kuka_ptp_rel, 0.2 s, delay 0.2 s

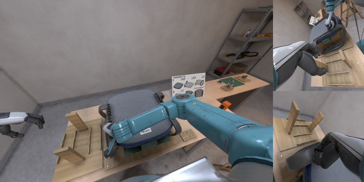R joints 62 17 -97 112 24 -74 74, 351 44 249, -2 1 -100, 86 50 -1, 5, tips 17 32 106, 18 62 108, 7 44 72. L joints 70 76 -72 94 116 -65 -58, 424 371 386, 0 0 -100, -39 92 0, 50, tips 15 -14 124, 21 -79 125, 4 -79 125. Torso joints 495. Base. Head -17 41. Camera 102 -25 788, 72 -22 -66, -30 -95 0

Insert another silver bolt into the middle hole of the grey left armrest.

R: PTP_REL {A1 3.24, A2 2.14, A3 1.84, A4 3.93, A5 3.89, A6 -2.17, A7 -0.03}
R: GRIP(8.3)
L: PTP_REL {A1 0.09, A2 -0.02, A3 0.02, A4 0.08, A5 -0.07, A6 -0.05, A7 0.16}
L: GRIP(50.0)
